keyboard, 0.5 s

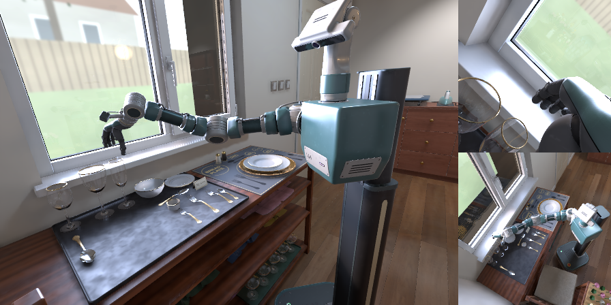R -468 216 815, -22 97 13, -85 -25 46, 77, tips 15 1 125, 21 93 126, 4 93 125, -13 93 122, -28 94 108. Base. Camera 1245, -2 31 95, 100 7 0

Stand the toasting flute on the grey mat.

> a5 r1 s2 x1
